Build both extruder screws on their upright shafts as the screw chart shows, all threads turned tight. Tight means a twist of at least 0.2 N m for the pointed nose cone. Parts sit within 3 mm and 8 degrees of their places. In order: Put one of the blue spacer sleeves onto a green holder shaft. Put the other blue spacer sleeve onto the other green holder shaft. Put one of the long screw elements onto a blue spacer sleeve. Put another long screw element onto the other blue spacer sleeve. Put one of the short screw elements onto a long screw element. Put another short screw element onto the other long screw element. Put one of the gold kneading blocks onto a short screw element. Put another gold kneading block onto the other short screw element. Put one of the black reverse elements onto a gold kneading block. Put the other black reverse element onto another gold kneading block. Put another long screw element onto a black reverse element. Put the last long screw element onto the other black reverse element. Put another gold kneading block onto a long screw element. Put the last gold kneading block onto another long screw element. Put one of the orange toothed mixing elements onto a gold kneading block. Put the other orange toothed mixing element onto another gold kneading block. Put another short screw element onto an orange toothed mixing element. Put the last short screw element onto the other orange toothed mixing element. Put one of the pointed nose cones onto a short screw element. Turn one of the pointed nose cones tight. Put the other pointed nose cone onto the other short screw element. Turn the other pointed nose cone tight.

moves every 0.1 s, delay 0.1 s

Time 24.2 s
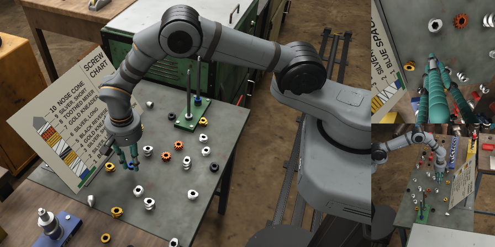C544 R458691410499600500596501527027e501577408

R521463527499502499500
R524466532499502499500
R524467533500503499500
R525467533
R525468534500502499500
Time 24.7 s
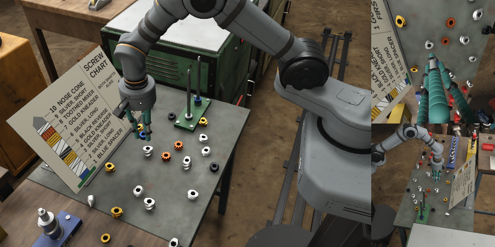C544 R470672426499600500597501523027e515560419

R525469534500502499500
R525468534500503499500
R525468533e530485518
R525468533500502499500
R525468534500502499500
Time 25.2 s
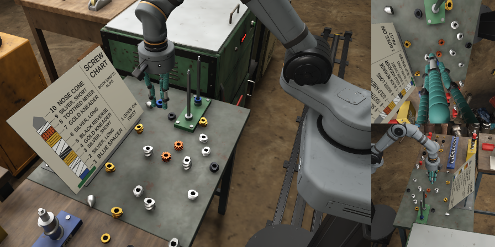C544 R483656443499600500598501520027e529551426

R524468534500503499500
R524468534
R524468533500502499500
R523470532500502499500
R520473529500502499500
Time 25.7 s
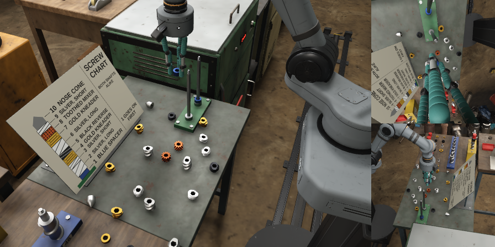C544 R497637462499600500599501515027e546544434

R516481522500502499500
R511489515
R505495508
hold
hold
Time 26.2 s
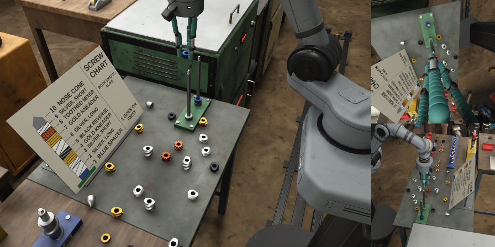C544 R503631470500600500599500514027e549543437

hold
R501506500
R502512500
R503519500
R503521499
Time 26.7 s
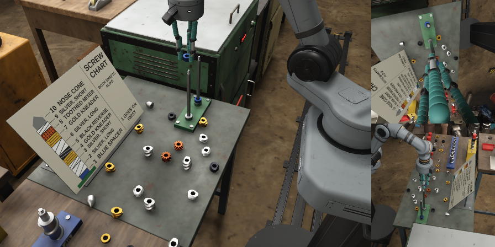C544 R503636470500600500599500514027e549544438

R502519499
R501513500
R500507500
hold
hold
